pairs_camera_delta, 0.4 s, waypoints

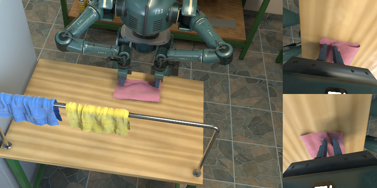R -102 -64 1795, -8 69 72, 10 -71 69, 19. L 87 -54 1802, -8 68 72, -11 72 -69, 20. Base. Camera 2210, 7 -61 -79

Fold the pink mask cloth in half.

R: position x=+6 y=-45 z=+37 rotation rx=+2.6 ry=+0.6 rz=-0.2 | L: position x=+6 y=-38 z=+34 rotation rx=+3.0 ry=+0.4 rz=+0.0
